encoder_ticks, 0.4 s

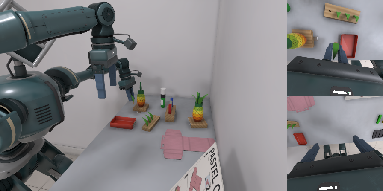R joints 147 24 -115 85 -40 98 -126, 403 -107 358, 0 0 -100, 0 -100 0, 110. L joints 59 82 -43 122 91 -95 17, 386 356 137, 21 -7 -98, -35 -93 -1, 18. Torso joints 254. Base. Camera 577 -639 535, -11 93 -35, 99 11 -3
3717,2317,745,3014,1592,3166,609,110,2722,2982,1563,3434,3082,972,2243,18,254,0,0,2048

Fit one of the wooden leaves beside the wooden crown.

3717,2316,745,3014,1591,3166,609,110,2725,3123,1600,3384,3196,964,2066,0,254,0,0,2048
